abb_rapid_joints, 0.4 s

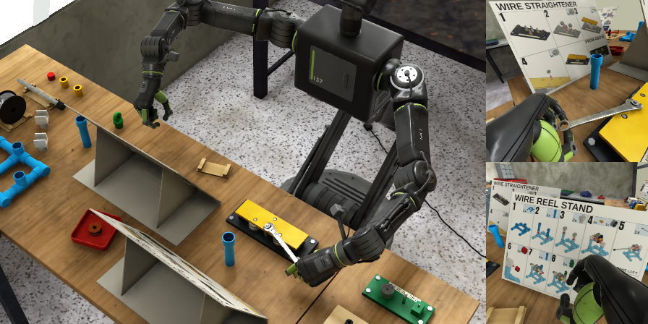R joints 104 67 -92 93 -77 54 -145, 555 -282 146, 2 52 -86, 100 0 1, 8, tips 18 31 107, 18 63 108, 7 44 74, -10 40 66, -22 39 59. L joints 72 37 -44 45 95 -72 -13, 652 277 39, -13 -50 -86, -94 33 -5, 4, tips 18 -33 106, 18 -60 108, 6 -46 63, -11 -43 55, -22 -42 50. Torso joints 316. Base. Camera 1492 803 1497, -52 -44 -73, -63 78 -2
T_ROB_R: MoveAbsJ [104.1,67.0,-91.8,92.6,-77.0,53.6,-144.8], vmax, fine, tool0;
T_ROB_R: g_MoveTo 7.5;
T_ROB_R: Set_thumb [18.0,30.8,106.6];
T_ROB_R: Set_index [17.7,62.6,107.8];
T_ROB_R: Set_middle [6.7,44.0,73.8];
T_ROB_R: Set_ring [-9.8,40.2,65.6];
T_ROB_R: Set_little [-21.5,39.4,59.4];
T_ROB_L: MoveAbsJ [71.5,36.9,-44.4,45.3,94.5,-72.2,-12.9], vmax, fine, tool0;
T_ROB_L: g_MoveTo 4.4;
T_ROB_L: Set_thumb [18.3,-33.5,105.5];
T_ROB_L: Set_index [18.0,-60.1,108.5];
T_ROB_L: Set_middle [6.1,-45.6,62.7];
T_ROB_L: Set_ring [-10.6,-43.4,55.2];
T_ROB_L: Set_little [-22.1,-42.1,50.2];
Set_torso [316.0];
Set_base [0.0,0.0,0.0];

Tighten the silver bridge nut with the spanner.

T_ROB_R: g_MoveTo 7.4;
T_ROB_R: Set_thumb [17.5,31.5,106.1];
T_ROB_R: Set_index [18.3,62.0,107.9];
T_ROB_R: Set_middle [6.7,44.0,73.9];
T_ROB_R: Set_little [-21.2,38.7,58.6];
T_ROB_L: MoveAbsJ [72.1,36.7,-44.2,43.7,94.7,-73.0,-14.0], vmax, fine, tool0;
T_ROB_L: g_MoveTo 0.0;
T_ROB_L: Set_thumb [19.2,-49.5,94.6];
T_ROB_L: Set_index [21.9,-42.1,96.5];
T_ROB_L: Set_middle [6.2,-45.6,62.8];
T_ROB_L: Set_ring [-10.4,-43.1,55.1];
T_ROB_L: Set_little [-21.7,-41.9,50.5];
